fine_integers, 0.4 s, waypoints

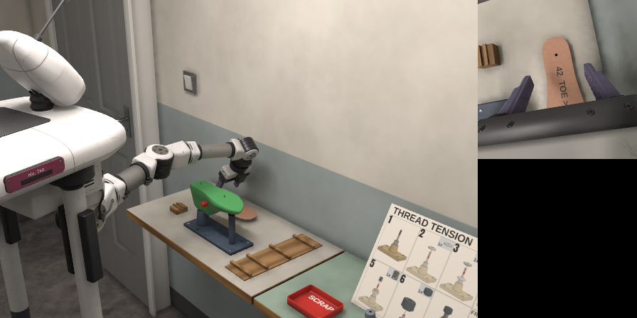R 974 79 83, 15 52 -84, 96 -27 0, 80. Base. Camera -613 -1112 991, 75 54 -37, 58 -82 -1
97379,7946,8267,-21740,-16457,-6392,7991,0,0,0

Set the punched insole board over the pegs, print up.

97908,9494,2630,-21682,-16386,-6409,7991,13,1,0
